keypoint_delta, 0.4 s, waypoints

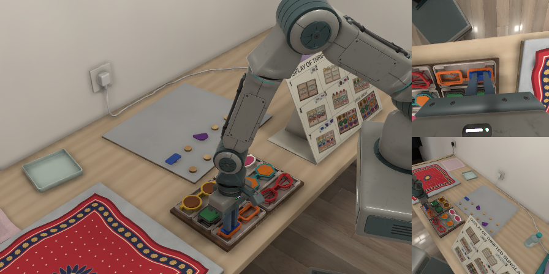R 43 896 847, 0 100 0, -68 0 -73, 13. Base. Camera 1719, -1 59 81, 100 2 0

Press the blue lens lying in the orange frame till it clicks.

R500505500501500501501500501
